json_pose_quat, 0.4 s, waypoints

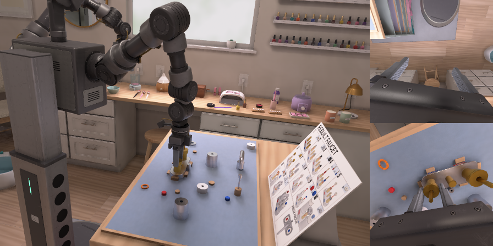R 35 -594 74, 0 1 -100, 99 14 0, 37. L 456 -20 299, 0 0 -100, 0 100 0, 110. Base. Camera -862 -1024 619, 85 39 -36, 44 -90 6
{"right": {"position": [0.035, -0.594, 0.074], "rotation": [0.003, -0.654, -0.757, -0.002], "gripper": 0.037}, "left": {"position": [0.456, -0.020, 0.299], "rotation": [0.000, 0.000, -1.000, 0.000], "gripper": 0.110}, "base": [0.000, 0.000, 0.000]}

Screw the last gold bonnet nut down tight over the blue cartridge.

{"right": {"position": [0.036, -0.595, 0.074], "rotation": [0.002, -0.654, -0.756, 0.002], "gripper": 0.052}}
